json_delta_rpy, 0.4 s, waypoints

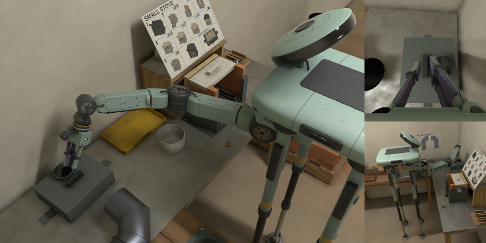R 757 548 177, -4 56 -83, 100 8 0, 21. Base. Camera -176 911 1266, 48 -52 -71, -76 -65 -4

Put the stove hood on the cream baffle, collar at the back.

{"arm": {"position": {"x": -0.6, "y": 10.7, "z": -73.8}, "rotation": {"roll": -0.1, "pitch": 0.0, "yaw": -0.5}}}
